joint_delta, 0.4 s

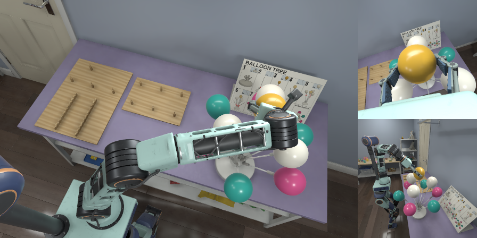R joints 69 18 7 69 35 69 -64, 439 -471 534, 69 -9 -72, -10 -99 4, 99. Torso joints 376. Base. Camera -68 -274 1225, 48 10 -87, 28 -96 5

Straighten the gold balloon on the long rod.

R500507498491499504507491 B500500500
